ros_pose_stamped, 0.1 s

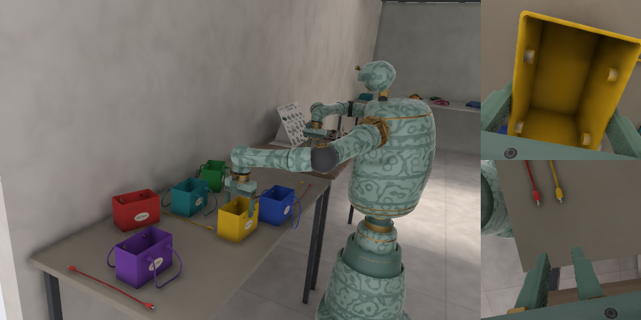R 399 -168 161, 0 16 -99, 100 4 0, 26. L 446 541 90, -1 0 -100, 100 -4 -1, 89. Base. Camera -103 1630 688, 43 -85 -31, -88 -47 6
right_pose: {position: {x: 0.3987, y: -0.1679, z: 0.1614}, orientation: {x: -0.692, y: -0.718, z: -0.056, w: 0.058}}
right_gripper: {position: 0.0255}
left_pose: {position: {x: 0.4457, y: 0.5413, z: 0.0901}, orientation: {x: -0.720, y: -0.693, z: 0.004, w: 0.002}}
left_gripper: {position: 0.0890}
base: {forward: 0.0000, left: 0.0000, turn_left: 0.000}

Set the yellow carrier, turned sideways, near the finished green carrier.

right_pose: {position: {x: 0.3986, y: -0.1680, z: 0.1611}, orientation: {x: -0.692, y: -0.718, z: -0.056, w: 0.058}}
left_pose: {position: {x: 0.4452, y: 0.5410, z: 0.0948}, orientation: {x: -0.721, y: -0.693, z: 0.003, w: 0.002}}
left_gripper: {position: 0.0869}
base: {forward: -0.0001, left: 0.0001, turn_left: 0.000}
